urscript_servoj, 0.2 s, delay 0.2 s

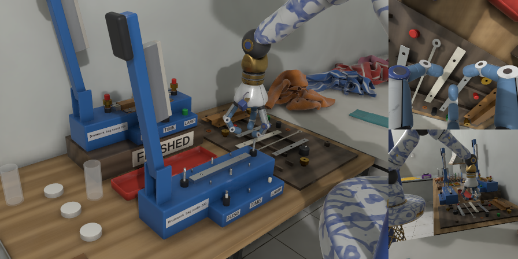R joints -21 39 15 95 -12 49 7, 478 265 49, -1 0 -100, 83 56 -1, 36, tips 0 -26 132, 22 13 132, -23 13 132. Torso joints 468. Base. Camera -494 504 528, 90 -8 -43, -8 -100 3
servoj([-0.3638, 0.6729, 0.2690, 1.6594, -0.2087, 0.8466, 0.1232])
rq_move(190)
set_thumb([0.000, -0.026, 0.132])
set_index([0.022, 0.013, 0.132])
set_middle([-0.023, 0.013, 0.132])
set_torso([0.468])
set_base([0.000, 0.000, 0.0000])

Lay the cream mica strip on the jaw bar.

servoj([-0.3697, 0.6857, 0.2618, 1.6654, -0.2153, 0.8228, 0.1334])
set_index([0.023, 0.013, 0.132])
